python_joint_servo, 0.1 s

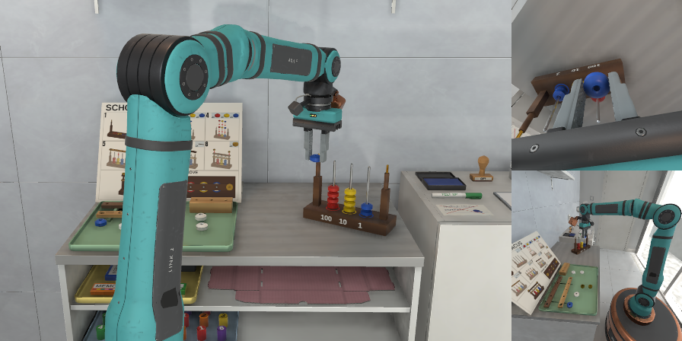R joints 16 5 95 0 80 -1, 680 -176 195, 0 0 -100, 25 97 0, 29. Camera -659 -412 599, 91 27 -31, 28 -96 0
arm.servo_j([0.279, 0.081, 1.658, 0.004, 1.403, -0.022])
arm.gripper.move(0.029)

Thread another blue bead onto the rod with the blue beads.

arm.servo_j([0.355, 0.152, 1.552, -0.002, 1.438, -0.096])
arm.gripper.move(0.000)
